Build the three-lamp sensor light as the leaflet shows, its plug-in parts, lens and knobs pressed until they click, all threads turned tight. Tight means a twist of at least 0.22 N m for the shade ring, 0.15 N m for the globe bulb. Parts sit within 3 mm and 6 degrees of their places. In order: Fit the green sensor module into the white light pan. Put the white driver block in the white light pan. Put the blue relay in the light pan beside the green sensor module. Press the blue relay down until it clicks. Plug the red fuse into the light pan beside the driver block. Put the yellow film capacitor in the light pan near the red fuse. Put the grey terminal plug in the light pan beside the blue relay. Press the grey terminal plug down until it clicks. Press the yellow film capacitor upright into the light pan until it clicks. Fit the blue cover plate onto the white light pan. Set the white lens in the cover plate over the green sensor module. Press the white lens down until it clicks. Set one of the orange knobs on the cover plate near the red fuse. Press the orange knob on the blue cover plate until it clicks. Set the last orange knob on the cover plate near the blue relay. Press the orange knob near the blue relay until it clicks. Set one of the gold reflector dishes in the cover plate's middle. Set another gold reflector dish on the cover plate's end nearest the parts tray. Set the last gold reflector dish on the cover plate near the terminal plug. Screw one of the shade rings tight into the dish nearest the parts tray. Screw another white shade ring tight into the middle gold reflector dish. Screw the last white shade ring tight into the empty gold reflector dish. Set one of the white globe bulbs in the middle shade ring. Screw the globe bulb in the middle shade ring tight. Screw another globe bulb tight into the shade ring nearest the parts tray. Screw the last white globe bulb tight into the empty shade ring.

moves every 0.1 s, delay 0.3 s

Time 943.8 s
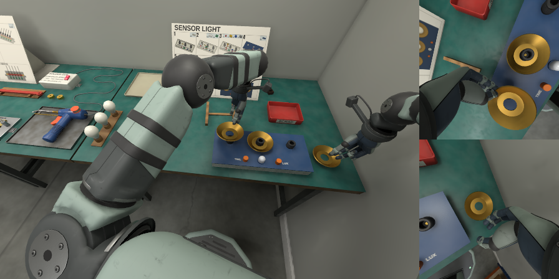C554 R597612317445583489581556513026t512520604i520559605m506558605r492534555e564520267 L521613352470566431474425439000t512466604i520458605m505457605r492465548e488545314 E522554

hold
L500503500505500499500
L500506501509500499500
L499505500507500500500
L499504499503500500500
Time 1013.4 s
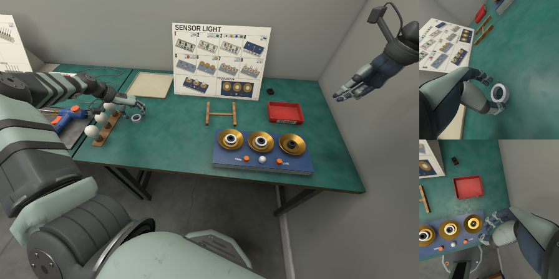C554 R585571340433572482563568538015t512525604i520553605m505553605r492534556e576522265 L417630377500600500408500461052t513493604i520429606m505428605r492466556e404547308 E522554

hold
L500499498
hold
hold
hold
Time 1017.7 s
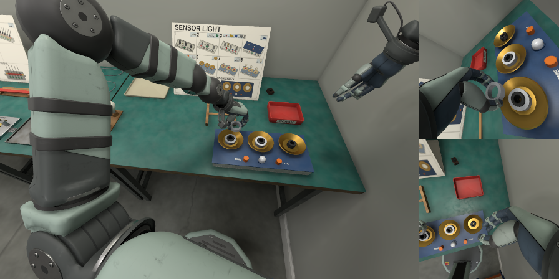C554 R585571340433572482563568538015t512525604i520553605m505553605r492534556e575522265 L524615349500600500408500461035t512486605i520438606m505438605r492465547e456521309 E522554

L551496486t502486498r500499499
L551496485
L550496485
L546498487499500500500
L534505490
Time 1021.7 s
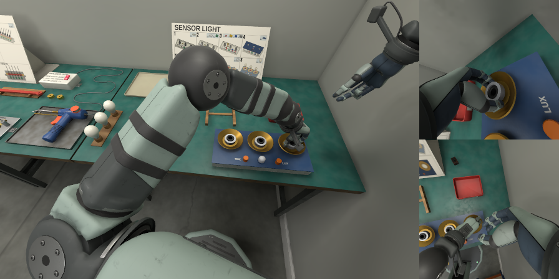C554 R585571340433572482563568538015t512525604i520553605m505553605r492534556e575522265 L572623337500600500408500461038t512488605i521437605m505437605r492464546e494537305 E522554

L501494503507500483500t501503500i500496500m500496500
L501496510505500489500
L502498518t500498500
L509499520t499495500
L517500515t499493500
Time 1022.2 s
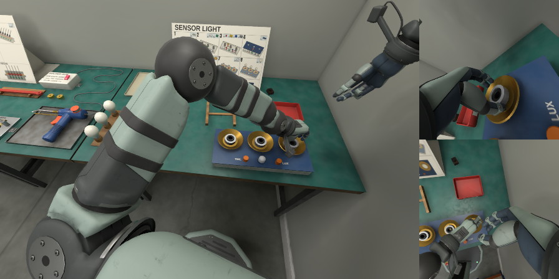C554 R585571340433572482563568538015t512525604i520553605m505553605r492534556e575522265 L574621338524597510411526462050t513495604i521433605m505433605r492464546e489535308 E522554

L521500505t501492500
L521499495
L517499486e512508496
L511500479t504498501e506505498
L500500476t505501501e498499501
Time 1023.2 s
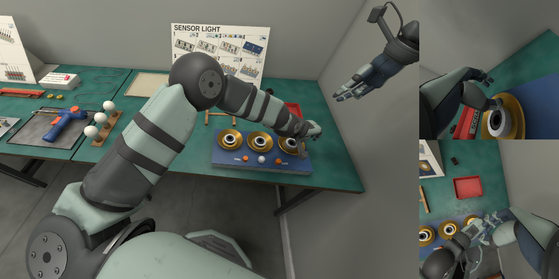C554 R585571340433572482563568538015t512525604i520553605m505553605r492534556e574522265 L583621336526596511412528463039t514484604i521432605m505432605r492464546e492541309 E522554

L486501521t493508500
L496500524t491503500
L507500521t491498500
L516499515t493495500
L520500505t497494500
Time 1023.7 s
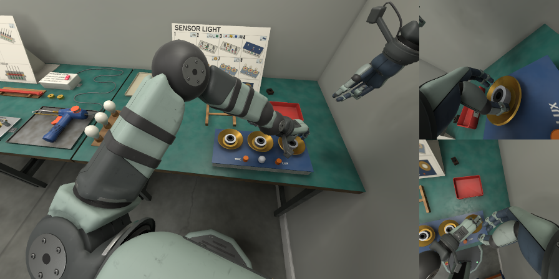C554 R585571340433572482563568538015t512525604i520553605m505553605r492534556e575523266 L574621340526596511412528462054t517499604i521432605m505432605r492464546e486538312 E522554

L521499496t499494500
L516499486t502494500
L510499480t505495500
L500500476t508498501
L491501475t509503501
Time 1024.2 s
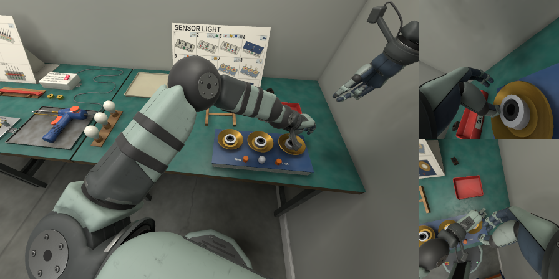C554 R585571340433572482563568538015t512525604i520553605m505553605r492534556e575522265 L583621344525596511412528463049t505493604i521432605m505432605r492464546e491543311 E522554

L481501482t508507501
L475502492t505511501
L474502504t501512500
L477502513t497512500
L486501521t494509500
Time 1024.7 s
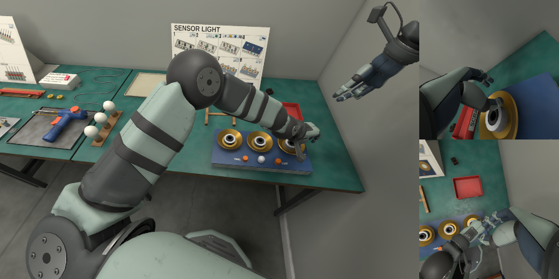C554 R585571340433572482563568538015t512525604i520553605m505553605r492534556e574522265 L581621335526596511412528463039t517484604i521432605m505432605r492464546e491540309 E522554

L495500525t491504500
L506499522t491498500
L515500516t492495500
L521500505t496494500
L521499496t499494500
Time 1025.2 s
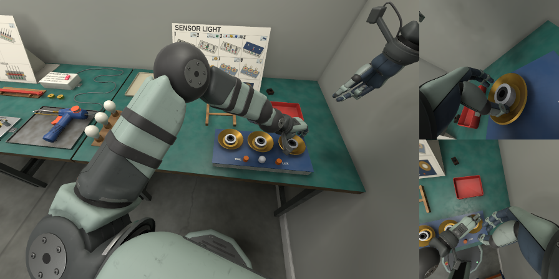C554 R585571340433572482563568538015t512525604i520553605m505553605r492534556e575523266 L575622342525596511412528462055t515500604i521432605m505432605r492464546e487539312 E522554

L516499486t502494500
L510500479t505495500
L500500475t507498501
L490501476t508503501e495492499
L480501483t507507501
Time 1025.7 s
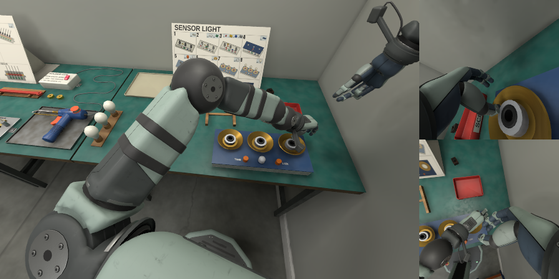C554 R585572339433572482563568538015t512525604i520553605m505553605r492534556e575522265 L584622343525596511412528463044t505489603i521432605m505432605r492464546e493544310 E522554

L475501491t505510501
L481501498t501512501
L490501501t498511500
Lt496509500
Lt495505499
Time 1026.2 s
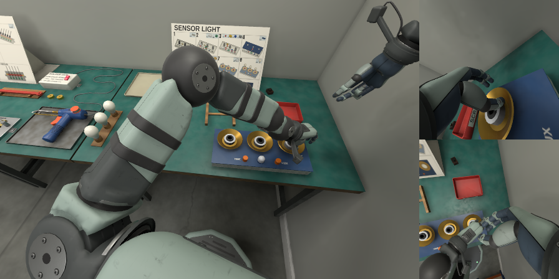C554 R585571340433572482563568538015t512525604i520553605m505553605r492534556e575522266 L579621334526596511412528463042t517487604i521432605m505432605r492464546e490539310 E522554

L497499501t494503499
L491499506t494500500
L486499512t495498500
L489499518t495496500
L496499522t495494500
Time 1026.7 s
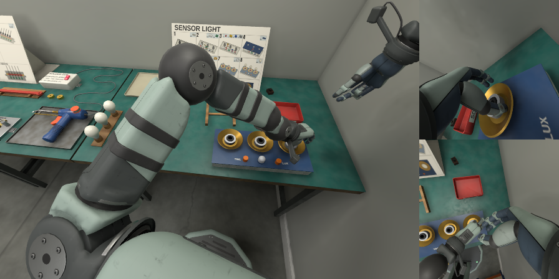C554 R585571340433572482563568538015t512525604i520553605m505553605r492534556e575522265 L577622335525596511412528462053t515498604i521432605m505432605r492464546e489538310 E522554

L508500519t497494500
L516500513500500500500t499494500
L520500504t502497500
L520499496t503497500
L517499486t504498500
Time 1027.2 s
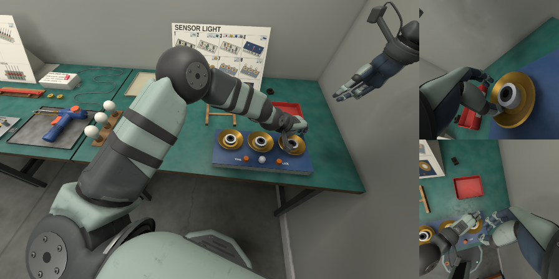C554 R585571340433572482563568538015t512525604i520553605m505553605r492534556e575522265 L577622344525596511412528462049t509494604i521432605m505432605r492464546e487540312 E522554

L511499479
L501500475t507501501
L491500475t507505501
L481501482t506508501
L475501492t503511501
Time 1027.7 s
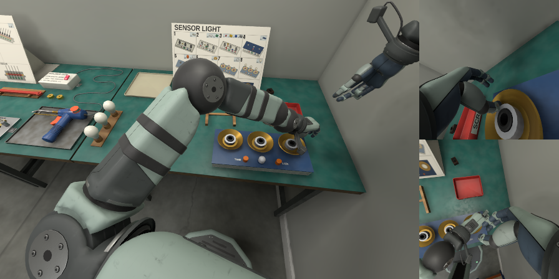C554 R585572339433572482563568538015t512525604i520553605m505553605r492534556e575522265 L585622341525596511412528462041t508486603i521432605m505432605r492464546e493544309 E522554

L474502503t499511500
L478502512t496510500
L487500520t494507500
L496500524t492503500
L507499521t491498500
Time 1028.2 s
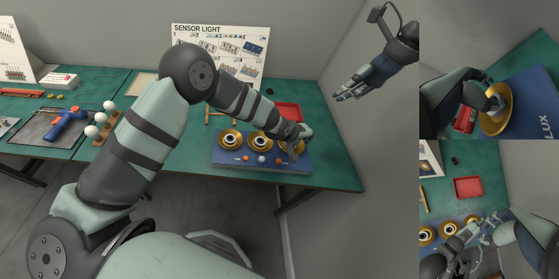C554 R585571340433572482563568538015t512525604i520553605m505553605r492534556e575522266 L576622336525596511412528462048t520492604i521432605m505432605r492464546e489538310 E522554

L511500515t492494500
L499499503t495492500
L483498492t498490500
L483498482t499491500e489490502
L492499476500500501500t500495500
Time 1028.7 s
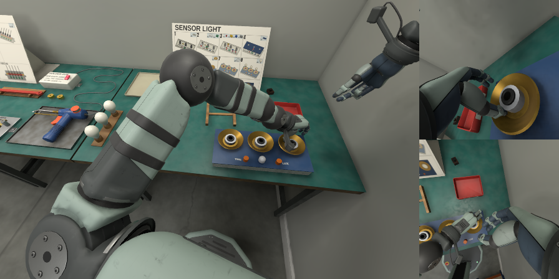C554 R585571340433572482563568538015t512525604i520553605m505553605r492534556e575523265 L577622344525596511411527462055t511500604i521432605m505432605r492464546e488541312 E522554

L499502483497500507500t501498500i500498500r500501502
L502504493494500514500t502500500i499499500r500502505
L503504500493500517500t503501500m500499500r500503505
L502504501493500516500r500502505
L500502500495500510500r500500504
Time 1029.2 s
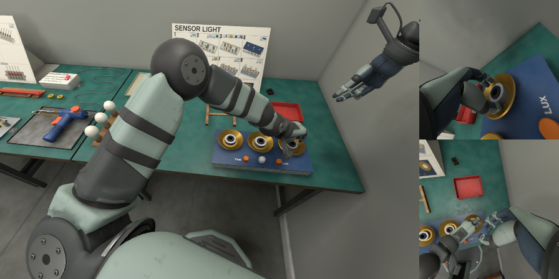C554 R585572340433572482563568538015t512525604i520553605m505553605r492534556e575522265 L572623337519598508410520461045t510489604i521432605m505432605r492464547e486537311 E522554

L498500499
hold
Lm500499501r500500501
Lt500498500i500501500m500501501
Lt500494500i500505500m500504500
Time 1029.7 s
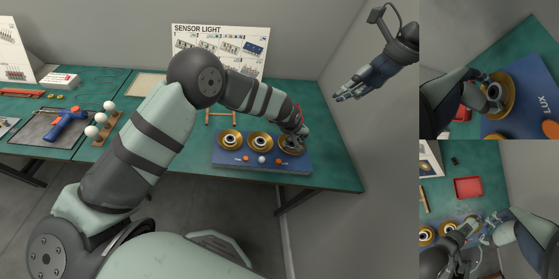C554 R585572340433572482563568538015t512525604i520553605m505553605r492534556e575522265 L572624337500600500408500461046t513490604i520432605m505432605r492466554e492538307 E522554

Lm500505500r500500501
Li500505500m500505500
Lt500501500i500505500m500505500
Li501500500m500505500
Lt500494499i500502499m500502499
Lt501484497i499506498m500505498r500500498
Lt502477495i499510498m500508497
Lr500500497
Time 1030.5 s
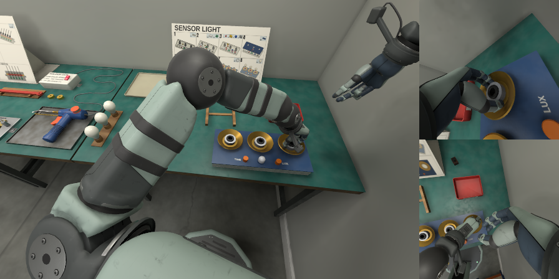C554 R585572340433572482563568538015t512525604i520553605m505553605r492534556e575522265 L572624337500600500408500461038t513488604i520437606m505438606r492466556e492538307 E522554

L499499499500502500500t502478495i499511498m500510497
L499499499501509500500i499512498r500500498
L499499500501516500500r500500498
L499499500500520500500t501477495m500510497r500500498
L499499499500521500500m500510497r500500498
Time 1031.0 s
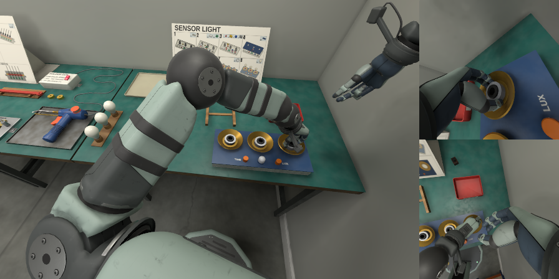C554 R585572340433572482563568538015t512525604i520553605m505553605r492534556e575522265 L572625337500600500407500463034t513485604i520437605m505438605r492466553e492538307 E522554

L499499499500522499500t501476494r500500498
L499499499500522499500i498513497r500500498
L499499500500522500500
L498499499500521500500r500499498
L498499499500521500500
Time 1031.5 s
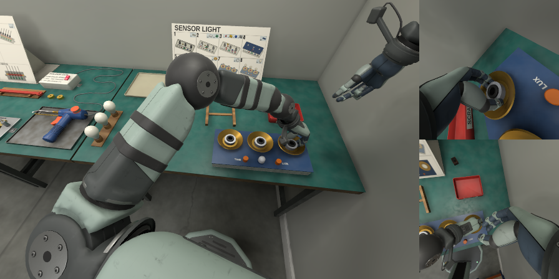C554 R585572340433572482563568538015t512525604i520553605m505553605r492534556e575522265 L572624337500600500400500499034t514485604i520437605m505439605r492466550e490542311 E522554

L498499499500521500500t497476493
L498499499500517500500
L498499498500511499500t494477493r500499499
L498499498500508499500
L498499499500498500500t492477494m501510497
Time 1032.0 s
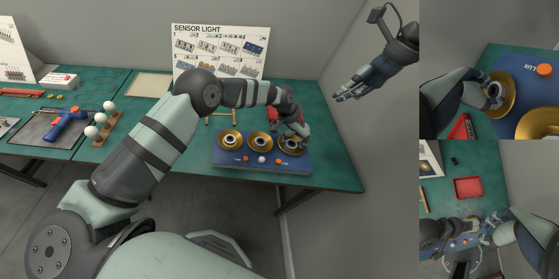C554 R585572340433572482563568538015t512525604i520553605m505553605r492534556e575522265 L572624337500600500407500536034t518484604i519436605m504439605r492465547e492550314 E522554

hold
Lt491478493
L499499499500501500500
hold
Lt494485497i500509499m501507498
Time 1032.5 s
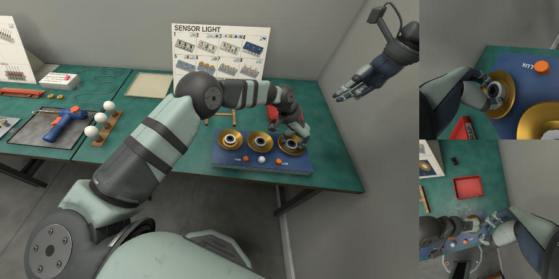C554 R585572340433572482563568538015t512525604i520553605m505553605r492534556e575522265 L572624337500600500408500538034t517484604i519436605m504439605r492464547e492552314 E522554

L498500499t498496500i500502500m500502500
Lt500501500i500499500m500499500
hold
L498499499i500499500m500499500
L498498499t499501500i500499500m500499500
L498493499t500503500i500496500m500496500
L494481500500499500500t498508500i500492500m501491500r500501503
L485474502500498500500t497509500i500492500m502489499r500501504
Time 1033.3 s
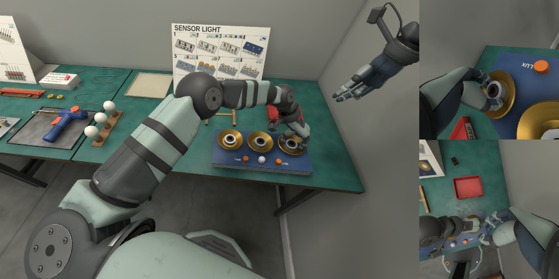C554 R585572340433572482563568538015t512525604i520553605m505553605r492534556e575522265 L572625337500600500408500539038t517486604i520434605m503437605r492464547e492552314 E522554

L467479504500497500500t497506500i500495500m502493500r500501504
L451491507500496500500i500499500m501498500r500501505
L443496509500495500500i500501500r500501505
L442497508500495500500t499500500
L444497508500496500500
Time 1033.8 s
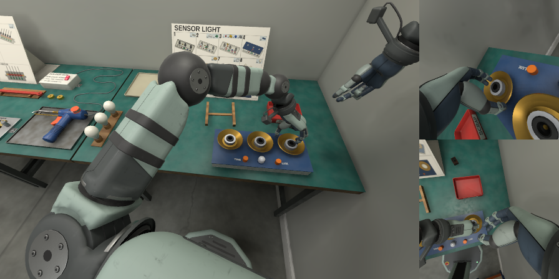C554 R585572340433572482563568538015t512525604i520553605m505553605r492534556e575522265 L566617338500600500407500537055t514494604i520426606m505426605r492465550e486543314 E522554

L444497508500496500500
L444498508500496500500
L443498508500495500500
L444498508500495501500e462492498
L444497509500496501500
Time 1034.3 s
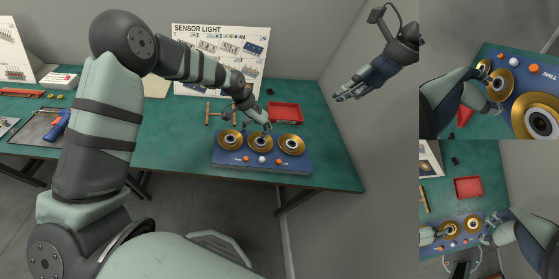C554 R585572340433572482563568538015t512525604i520553605m505553605r492534556e575522265 L534615343500600500404500528055t513495604i520427606m505427605r492466555e466530315 E522554

L444497509500496500500
L444498508500496500500
L445498508500496501500
L444497508500496501500
L444497508500495501500
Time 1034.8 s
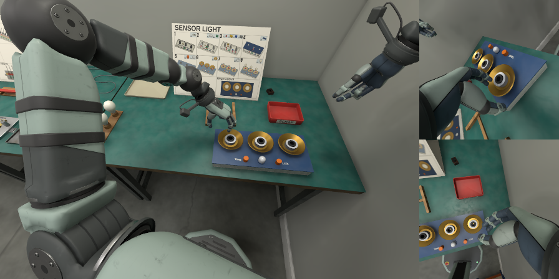C554 R585572340433572482563568538015t512525604i520553605m505553605r492534556e575522265 L504614348501600500402501520055t513495604i520427606m505427605r492466555e445524312 E522554

L444498508500495501500
L445498508500496500500
L444497508500496500500
L444497508500495501500
L444497508500495501500
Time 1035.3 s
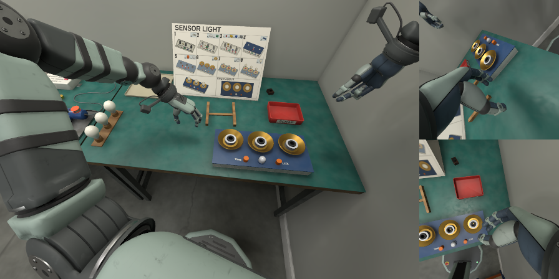C554 R585572340433572482563568538015t512525604i520553605m505553605r492534556e575522265 L475613353500600500401500511055t513495604i520427606m505427605r492466555e429522307 E522554

L446497507500496501500
L446497507500496501500
L444497508500495501500
L445498508500495500500
L444498508500496500500
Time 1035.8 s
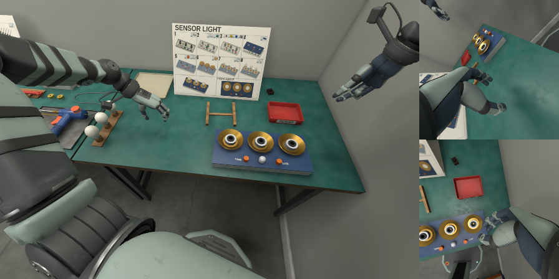C554 R585572340433572482563568538015t512525604i520553605m505553605r492534556e576523265 L445612357500600500400500503055t513495604i520427606m505427605r492466555e416525302 E522554

L445498507500496501500
L445499507500495501500
L447500507500495500500
L447502507500496500500
L451505507500496501500
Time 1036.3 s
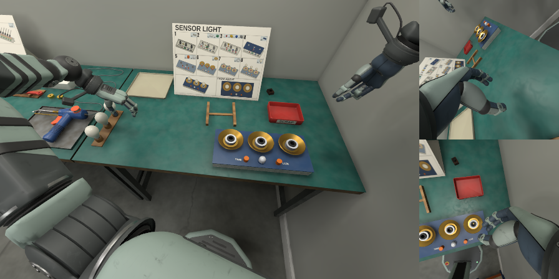C554 R585572340433572482563568538015t512525604i520553605m505553605r492534556e576523265 L416611362500600500400500495055t513495604i520427606m505427605r492466555e405533300 E522554

L461507505500497501500
L474506503500497501500
L487503500
hold
L501499498
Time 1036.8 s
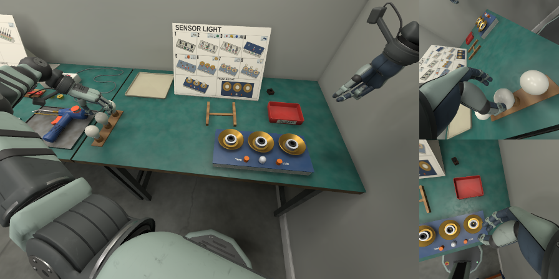C554 R585572340433572482563568538015t512525604i520553605m505553605r492534556e576523265 L391614366500600499401500488055t513495604i520427606m505427605r492466555e397549301 E522554

hold
hold
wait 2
L502498497
L503498497
L503498497
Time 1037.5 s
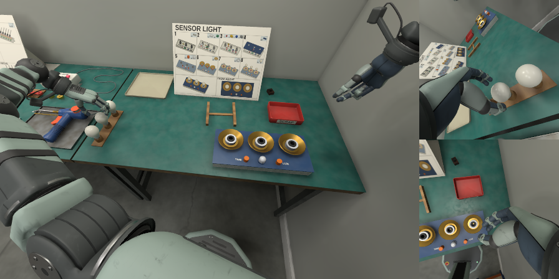C554 R585572340433572482563568538015t512525604i520553605m505553605r492534556e576523265 L389615366500600499401500487055t513495604i520427606m505427605r492466555e396553302 E522554

hold
hold
hold
L502506498501500500500
L502513499501499499500
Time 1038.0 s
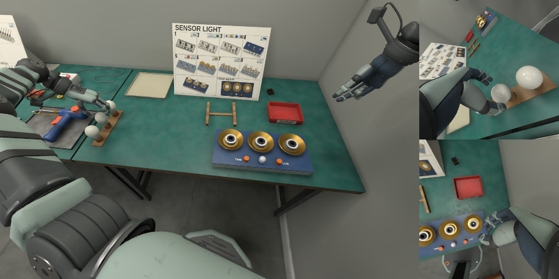C554 R585572340433572482563568538015t512525604i520553605m505553605r492534556e576523265 L389615366500600499401500487055t513495604i520427606m505427605r492466555e396552302 E522554

L502515498
L501513498
L501507498
hold
L501499498
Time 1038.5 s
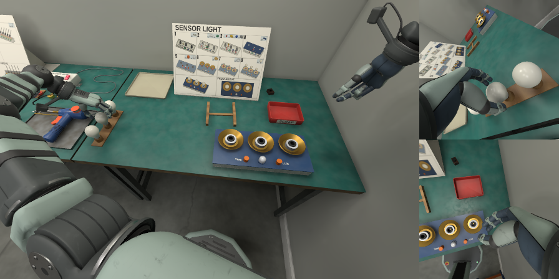C554 R585572340433572482563568538015t512525604i520553605m505553605r492534556e576523265 L390620366501600500401501486055t513495604i520427606m505427605r492466555e396554302 E522554

hold
Lt500498500i500501500m500502500
Lt500495500i500504500m500505500
Lt500495500i500504500m500505500
Lt500495500i500504500m500505500
Lt500495500i500505500m500505500
Lm500505500
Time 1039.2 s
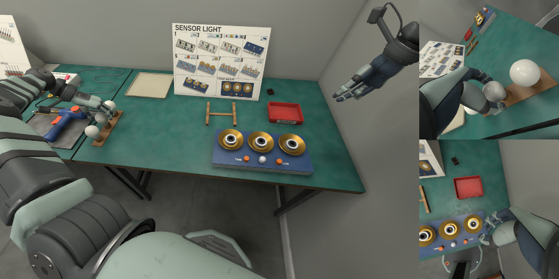C554 R585572340433572482563568538015t512525604i520553605m505553605r492534556e576523265 L390621366501600500401501486050t513492604i520429606m505430605r492466555e396555302 E522554

Lt499496500i500505500m500505500
Lt499501500i500505500m500503500
Li500505500m500500499
Lt500496499i500501499m500502499
Lt501489499i500501499m500504499r500500499
